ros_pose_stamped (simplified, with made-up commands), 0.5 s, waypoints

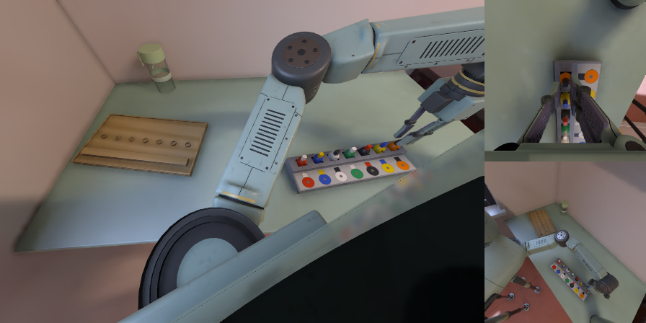R 284 -578 86, 0 0 -100, -96 28 0, 16. Base. Head -27 57. Camera 218 -32 429, 48 -24 -84, -45 -89 0
pose: {position: {x: 0.2840, y: -0.5779, z: 0.0858}, orientation: {x: 0.601, y: -0.799, z: 0.000, w: 0.000}}
gripper: {position: 0.0158}
base: {forward: 0.0000, left: 0.0000, turn_left: 0.000}
head: {pan: -0.469, tilt: 0.998}

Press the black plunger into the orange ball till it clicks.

pose: {position: {x: 0.2840, y: -0.5778, z: 0.0856}, orientation: {x: 0.601, y: -0.799, z: 0.001, w: 0.000}}
gripper: {position: 0.0000}
base: {forward: 0.0000, left: 0.0002, turn_left: 0.000}
